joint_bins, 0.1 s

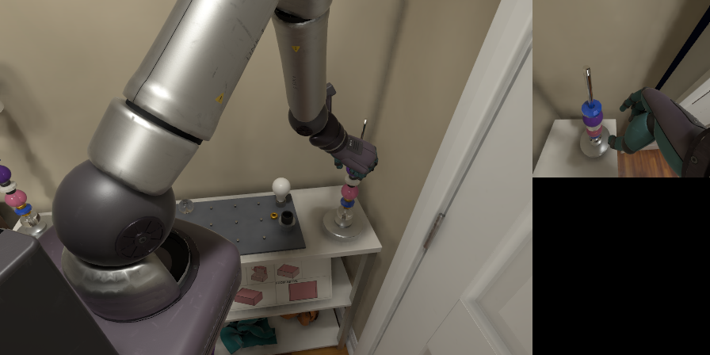R joints 30 44 12 112 66 -34 -2, 535 -241 291, 43 2 -90, 5 -100 0, 34, tips 15 13 124, 15 80 126, 6 44 70, -10 41 61, -22 40 55. Torso joints 855. Base. Camera -117 -219 765, 74 23 -64, 30 -95 0

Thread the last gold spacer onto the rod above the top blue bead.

118 138 131 124 139 115 139 91 128 128 128 128 128 128 128 128 128 128 128 128 128 128 128 128 128 128 128
